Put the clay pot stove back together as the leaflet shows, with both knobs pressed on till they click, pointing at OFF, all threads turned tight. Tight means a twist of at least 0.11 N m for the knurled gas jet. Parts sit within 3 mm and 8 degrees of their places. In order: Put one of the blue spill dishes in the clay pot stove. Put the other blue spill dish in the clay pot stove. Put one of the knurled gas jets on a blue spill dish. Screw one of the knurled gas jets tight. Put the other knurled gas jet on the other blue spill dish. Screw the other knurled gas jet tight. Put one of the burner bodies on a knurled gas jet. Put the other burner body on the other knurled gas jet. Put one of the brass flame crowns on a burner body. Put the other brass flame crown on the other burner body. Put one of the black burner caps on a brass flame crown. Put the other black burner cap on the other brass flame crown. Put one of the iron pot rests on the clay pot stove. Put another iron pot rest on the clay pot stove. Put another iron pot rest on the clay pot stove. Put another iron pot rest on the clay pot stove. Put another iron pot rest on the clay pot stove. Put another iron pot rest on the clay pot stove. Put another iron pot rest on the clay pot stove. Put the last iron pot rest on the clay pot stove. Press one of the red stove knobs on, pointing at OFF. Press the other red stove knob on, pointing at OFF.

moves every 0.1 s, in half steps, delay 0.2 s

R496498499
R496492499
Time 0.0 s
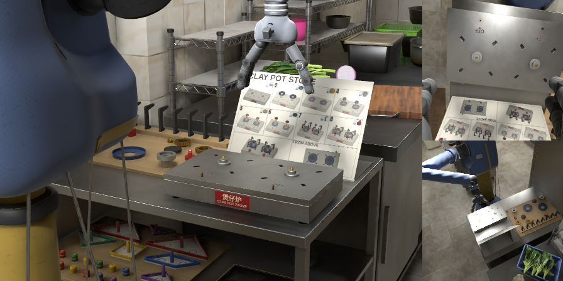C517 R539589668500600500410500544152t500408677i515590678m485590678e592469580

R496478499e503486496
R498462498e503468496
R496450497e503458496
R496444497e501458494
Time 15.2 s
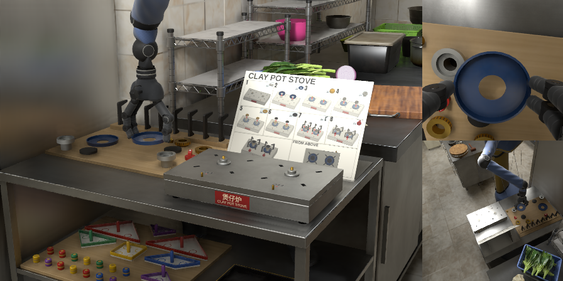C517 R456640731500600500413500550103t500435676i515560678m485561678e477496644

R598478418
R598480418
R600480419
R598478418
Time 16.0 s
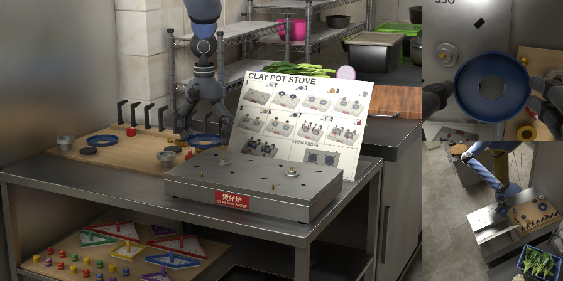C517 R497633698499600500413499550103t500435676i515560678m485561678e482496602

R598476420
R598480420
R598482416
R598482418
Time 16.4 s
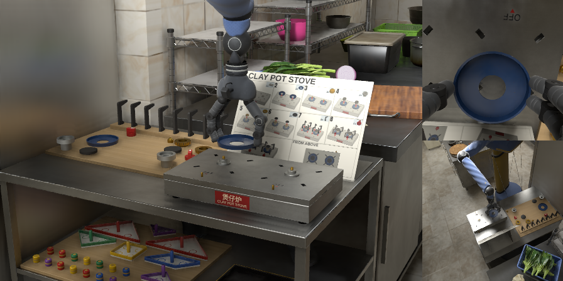C517 R522629679499600500413499550103t500435676i515560678m485561678e481498589

R593488422e496502485
R584504430e500508502
R570520442e501502518
R549532459
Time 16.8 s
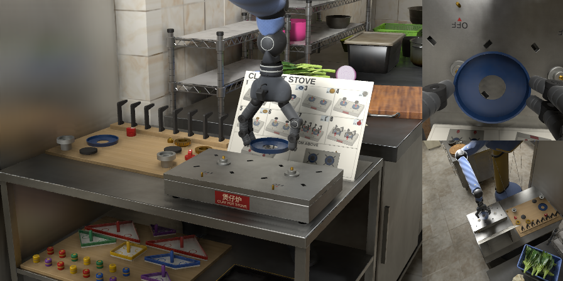C517 R540628664499600500413499550103t500435676i515560678m485561678e481499583

R528540474
R510536487
R501524494
R496510497
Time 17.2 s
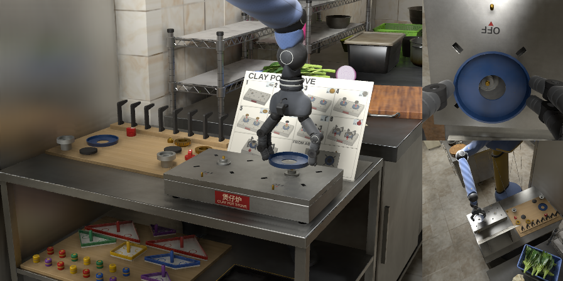C517 R548637658499600499413500550103t500435676i515560678m485561678e481499587

hold
hold
hold
R502502500
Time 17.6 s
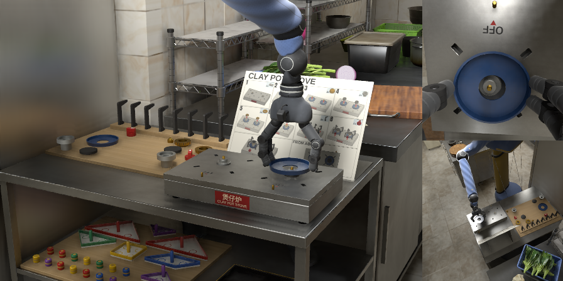C517 R548639658500600500413500550103t500435676i515560678m485561678e481498588

R506508499
hold
R498498498
hold
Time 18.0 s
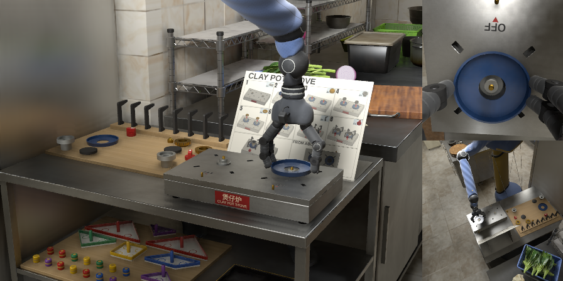C517 R550640658500600500413500550103t500435676i515560678m485561678e482498590

hold
hold
R496496497
hold
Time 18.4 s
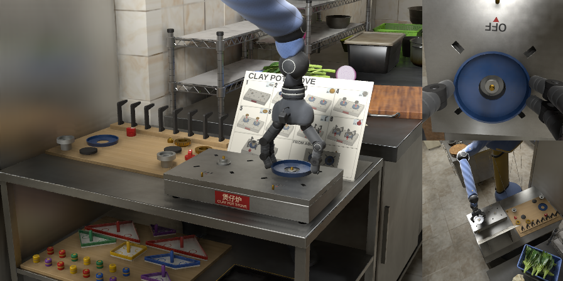C517 R549640658500600500413500550103t500435676i515560678m485561678e482498590

R497496495
hold
R496496497
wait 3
R496496497
R496498497
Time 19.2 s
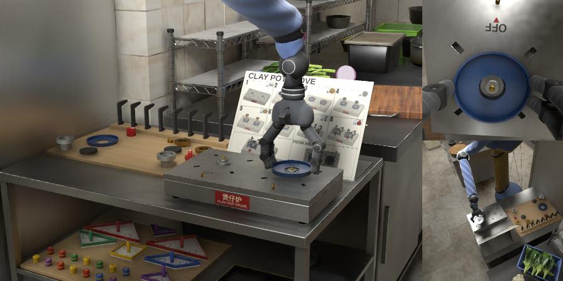C517 R549640658500600500413500550103t500435676i515560678m485561678e482498590

R496502497
R496504497
R496504497e504490529
R496504497
R496506497
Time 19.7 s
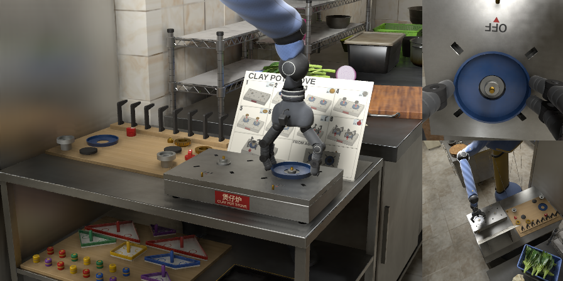C517 R549642658500600500413500550103t500435676i515560678m485561678e482498591

R496504499
R498494498
hold
hold
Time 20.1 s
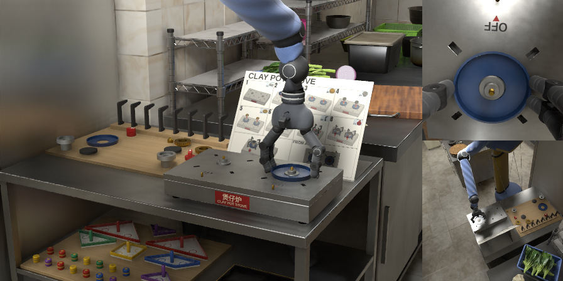C517 R549643658500600500413500550103t500434676i515560678m485560678e482497592

hold
hold
hold
R496496497t500516501i500488500m500488501
Rt500507500i500495500m500495500
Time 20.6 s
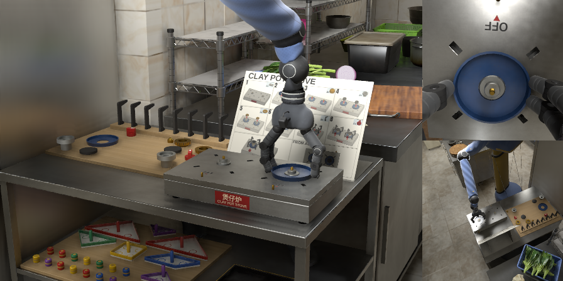C517 R549643658500600500413500550103t500434676i515560678m485560678e482497592

Rt500499500i500501500m500501500
R496496497t500498500i500502500m500502500
Rt500497500i500503500m500503500
Rt500497500i500504500m500504500
Rt500495500i500506500m500507500
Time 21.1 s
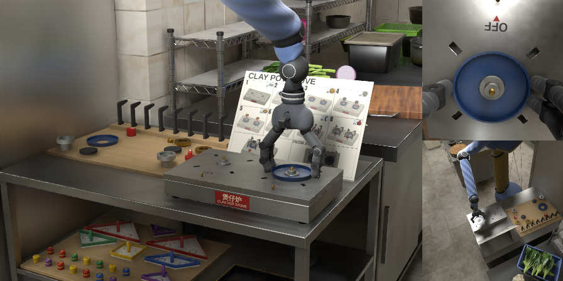C517 R549643658500600500413500550110t500431676i515563678m485564678e482497592

Rt500498500m500505500
hold
Rt500502500
Ri500501500
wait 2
R496476499t500499500i500502500m500502500
R489454504
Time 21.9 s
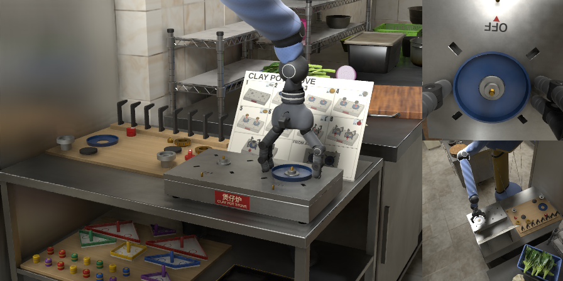C517 R549643658500600500413500550116t500430676i515568678m485568678e482497592

R463450527
R437460553
R416474572
R404490582
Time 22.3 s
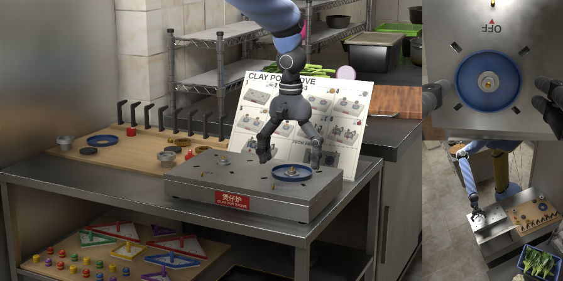C517 R544635662500600500413500550118t500429676i515570678m485570678e481496587

R401500586
R401504586
R401504586
R400504583
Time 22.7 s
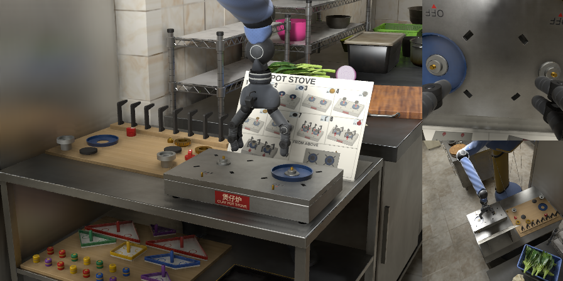C517 R525634680501600499413501550118t500429676i515570678m485570678e482496594

R400504583
R402504584
R401504586
R399504585e497502583
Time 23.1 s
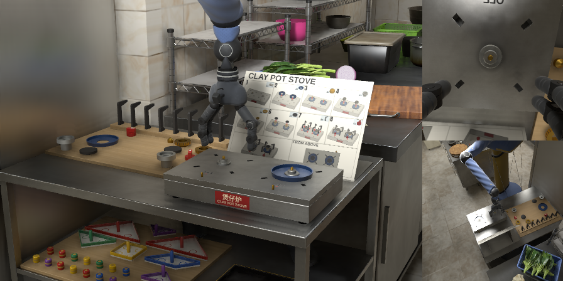C517 R503636698501600499413501550118t500429676i515570678m485570678e482497607

R402504584e494500592
R404502584502498500500
R402504584
R400504581
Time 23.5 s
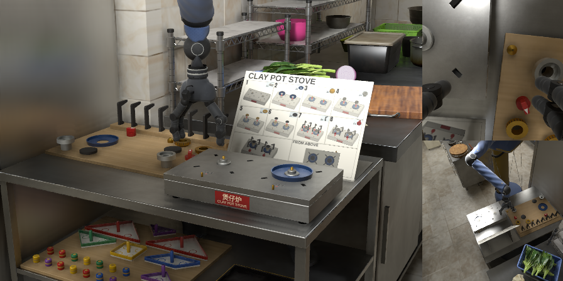C517 R482637717500600500413501550118t500429676i515570678m485570678e481497625

R402504584e477506606
R402504584
R401502586
R400504583
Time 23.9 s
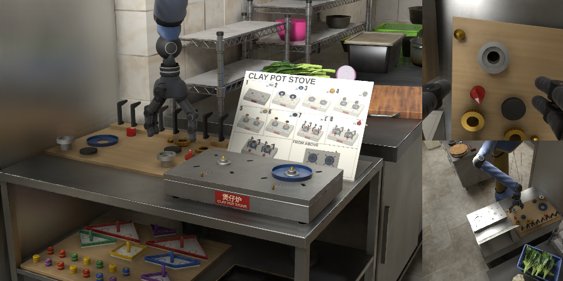C517 R459639738500600500413500549118t500429676i515570678m485570678e476498646

R402504584
R402504582e451510606
R402504584
R401502586
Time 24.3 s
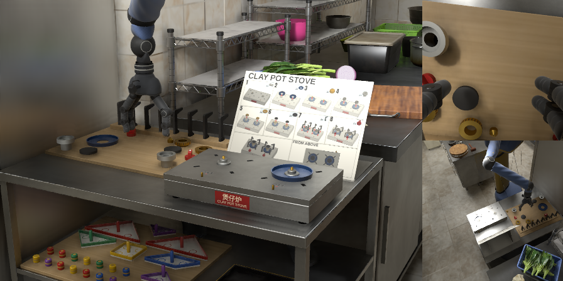C517 R437641757500600499413500549118t500429676i515570678m485570678e467500668

R402508580
R406508580
R415512574e434518587
R425516563
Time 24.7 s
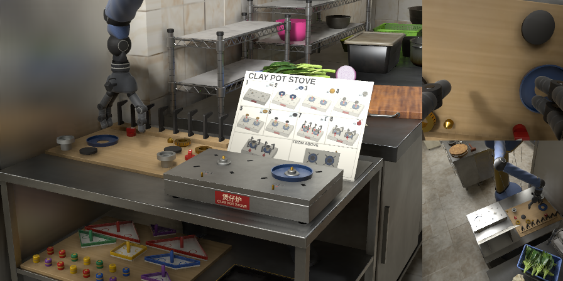C517 R417643775500600500413500549118t500429676i515570678m485570678e454503689

R442522548
R459528532
R477526517
R489520506
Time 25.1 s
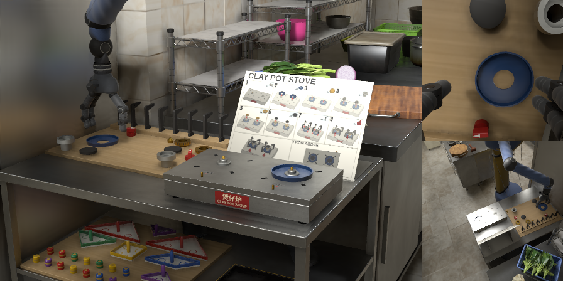C517 R404649787500600499413500549118t500429676i515570678m485570678e443507701

R494512499
hold
hold
hold
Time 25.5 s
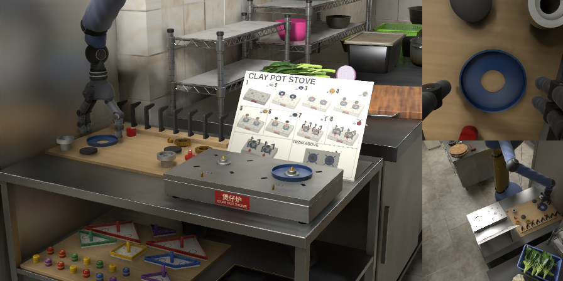C517 R402652788500600500413500549118t500429676i515570678m485570678e441510703

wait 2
R500496498
hold
R500496498
hold
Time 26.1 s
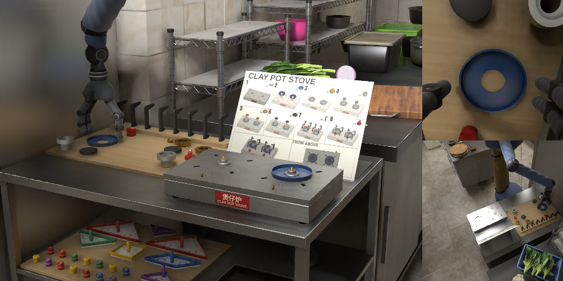C517 R403652788500600500413500549118t500429676i515570678m485570678e441510703

hold
hold
R498512498t500506500i500495500m500495500
R498526498
R498528498i500495500m500495500
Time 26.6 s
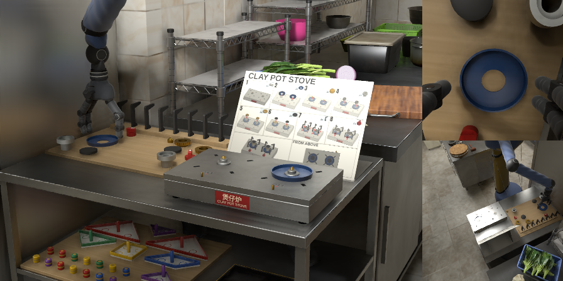C517 R403654788500600500413500549113t500432676i515568678m485568678e441510703

R498518498i500495500m500495500
R498508498i500495500m500495500
Rt500496500i500499500m500494500
Rm500494500
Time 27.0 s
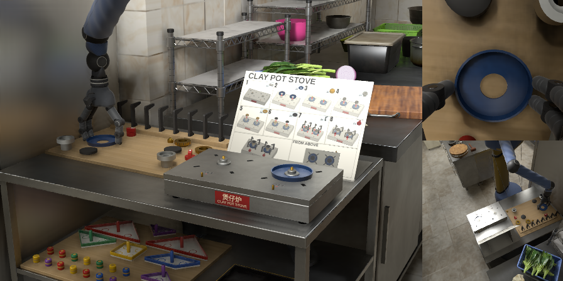C517 R403658788500600500413500549107t500434676i515564678m485564678e440513703

Rt500502501i500497501m500498501
Rt500510501i500493501m500494501
Rt500517501i500488501m500489501
Rt500517500i500486500m500487500
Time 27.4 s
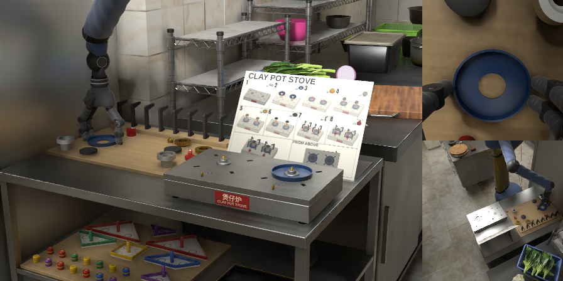C517 R403658788499600500413499549106t500434677i515563678m485562678e440513703

Ri500486500m500486500
R498498498498500498500i500485500m500485500
Ri500486500
hold
hold
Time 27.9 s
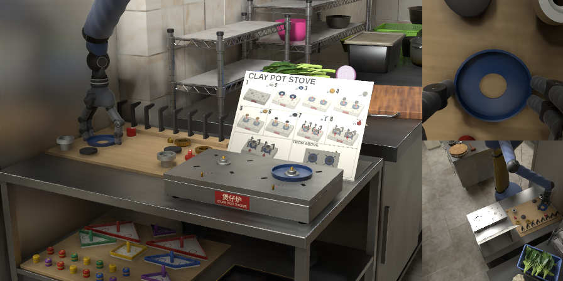C517 R403658788500600500413500549104t500435677i515562678m485561678e440513703

R515490482
R532482465e523486479
R554474442e548478451
R571472422e561478435
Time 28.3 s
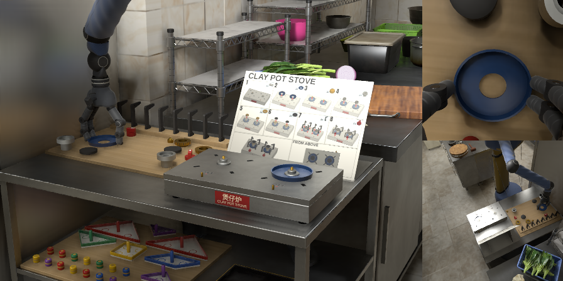C517 R408656784500600500413500549104t500435677i515562678m485561678e443511700

R585474408
R585472408
R588474407
R587474408
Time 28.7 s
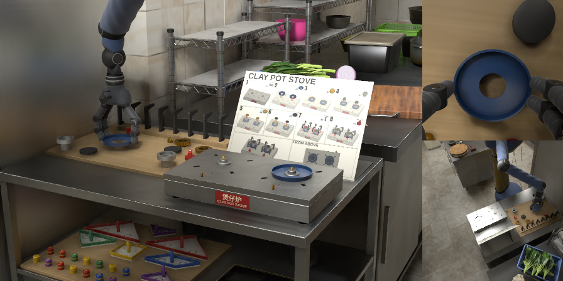C517 R426651764500600500413500549104t500435677i515561678m485561678e458506682

R585474408e551478407
R586472406e548478402
R588472407e542482401
R588474407
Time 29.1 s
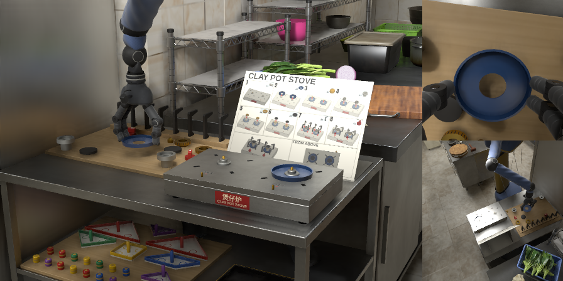C517 R443647747500600500413500549104t500435677i515561678m485561678e471501660

R588474407
R588474407
R587472408
R585472408
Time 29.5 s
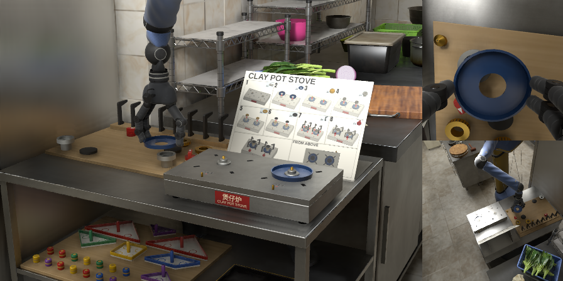C517 R463642727500600500413500549104t500435677i515561678m485561678e479498635

R585474408
R585474408
R585474408e504500408
R583478410e501502415
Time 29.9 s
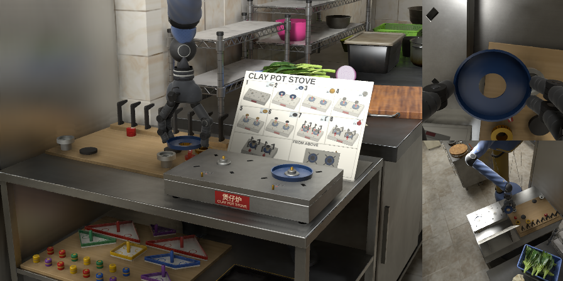C517 R482637707500600500413500549104t500435677i515561678m485561678e482496612

R576484419e497504431
R565492431
R551504445
R537514455
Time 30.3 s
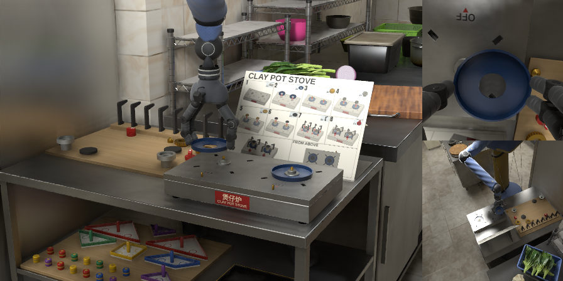C517 R501634688500600500413500549104t500435677i515561678m485561678e482496595

R522518473
R508518487
R501514496
R499510496
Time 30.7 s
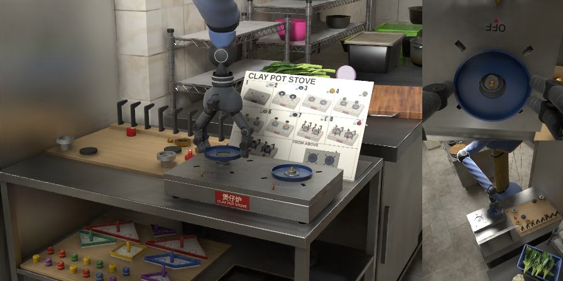C517 R505638684500600500413500549104t500435677i515561678m485561678e482496593

R498504498
hold
hold
hold
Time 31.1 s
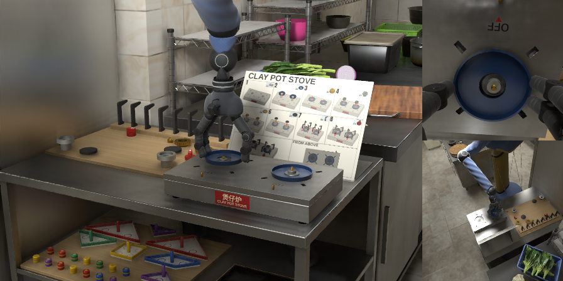C517 R505640683500600500413500549104t500435677i515561678m485561678e482496593

hold
R496496499
hold
R496496499
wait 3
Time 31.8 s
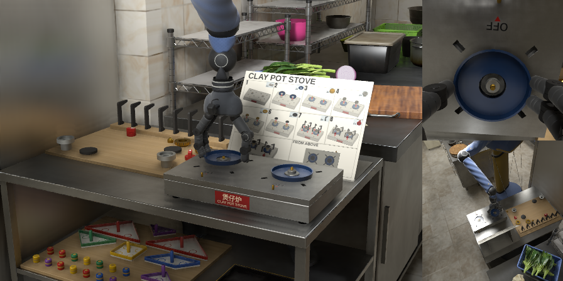C517 R505640684500600500413500549104t500435677i515561678m485561678e482496594

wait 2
R498500498
R498502498
R496504499
R496504499
R498506500
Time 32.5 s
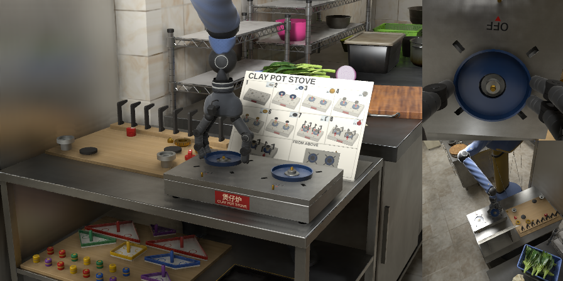C517 R505642684500600500413501549104t500435677i515561678m485561678e482496594

R498506498
R496504497
R498496498
hold
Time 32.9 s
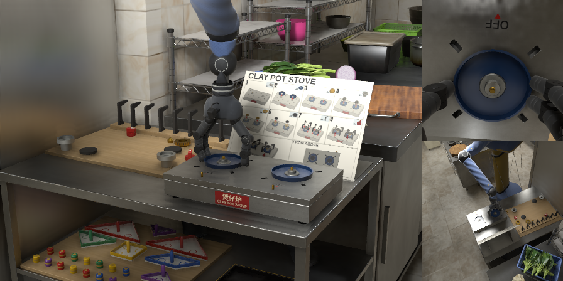C517 R505643684500600500413500549104t500434677i515561678m485560678e482496595

hold
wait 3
R496496497t500515500i500489500m500489500
Rt500507500i500495500m500495500
Rt500499500i500501500m500501500
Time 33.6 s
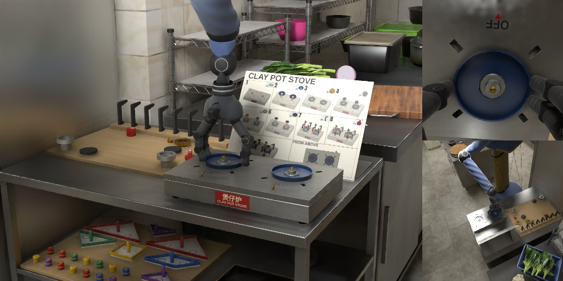C517 R505643684500600500413500549104t500434677i515561678m485560678e482496595

Rt500498500i500502500m500502500
Rt500497500i500503500m500503500
Rt500497500i500504500m500504500
Rt500496500i500506500m500507500
Rt500498500m500505500
Ri500503500
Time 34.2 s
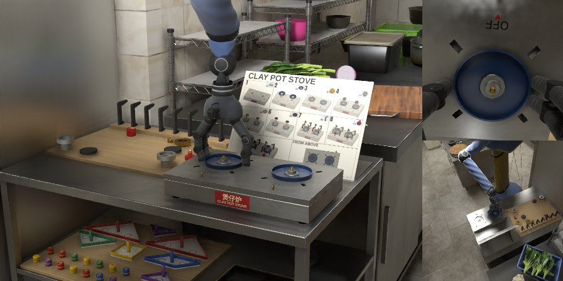C517 R505643684500600500413500549112t500430677i515565678m485564678e482496595

Rt500501500
hold
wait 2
R496476499t500506500i500494500m500494500
R491456505t500512500i500488500m500488500
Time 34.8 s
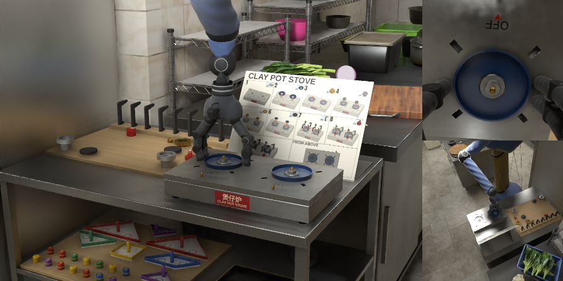C517 R505643684500600500413501549116t500430677i515569678m485568678e482496595

R471456520500498500500t500512500i500488500m500488500
R452466537500496500500t500508500i500488500m500488500
R437482551500492500500t500505500i500488500m500488500
R432496558500490500500t500504500i500488500m500488500
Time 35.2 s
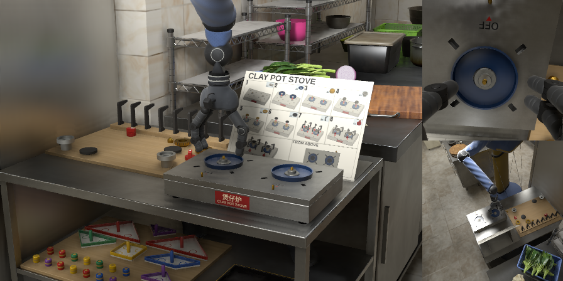C517 R498635690501600500412500547090t500442677i515555678m485554678e482496594

R430506556500490500500t500506500i500488500m500488500
R431510554502490498500t500508500i500488500m500488500
R431510552504490499500t500511500i500488500m500488500
R431508554506488499500t500512500i500488500m500488500
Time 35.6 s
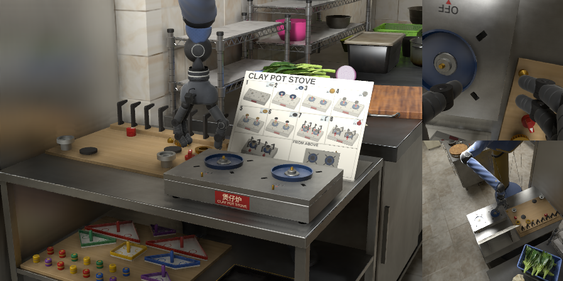C517 R485636701501600500409501541072t500448677i515542678m485542678e482497605

R434510556507488497500t500512500i500488500m500488500
R434512558505488497500t500512500i500488500m500488500
R438510561505488497500t500512500i500489500m500490500
R443510566505486497500t500512500i500495500m500495500e493502572
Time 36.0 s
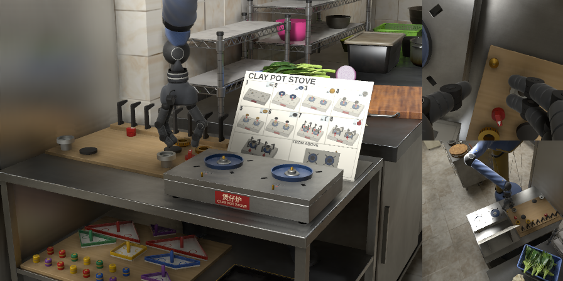C517 R471640713503600504406502533043t500462677i515528678m485528678e482498617

R451510569505486497500t500512500i500496500m500496500
R454508574505486497500t500504499i500496499m500496499
R462510573505488497500t500503500i500498500m500498500
R469506580505488497500t500504499i500497499m500497499
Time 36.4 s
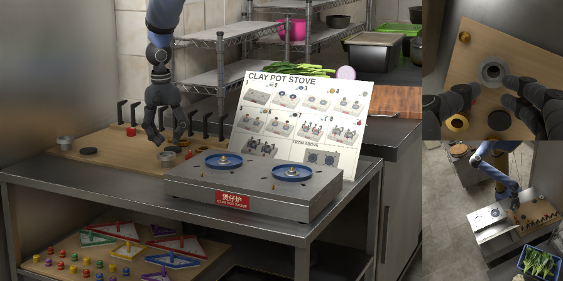C517 R460643729505600507403503523023t500475677i515521678m485521678e479499633

R479506582505486497500t500511497i500494498m500494498
R487504585505486497500t500501500i500499500m500499500
R499504585505488495500t500499501i500502501m500502501e477504569
R505502584507488495500
